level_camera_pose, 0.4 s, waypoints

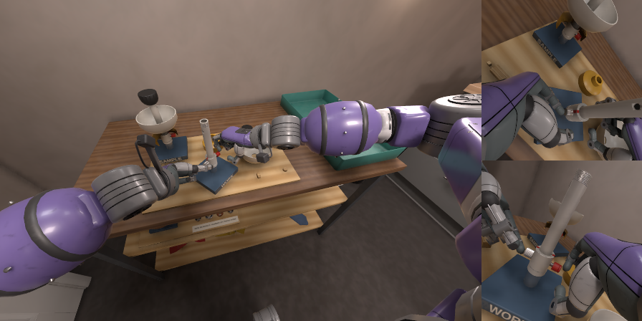R -56 375 373, -40 91 8, -75 -38 54, 16, tips 17 25 106, 17 68 108, 6 44 71, -10 41 62. L -105 349 299, 74 41 53, 66 -58 -48, 16, tips 15 -25 124, 15 -68 125, 7 -44 74, -10 -40 66. Base. Head -24 47. Camera 447, 0 73 68, 100 0 0
R486594343460591508425462554016t500500500i500500500m500500500r500500500 L474587325574541553566442452016t500500500i500500500m500500500r500500500 B500500500 E500500

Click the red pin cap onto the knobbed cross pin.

R486594342460591508425462554016m500500503r500500503 Lm500500499
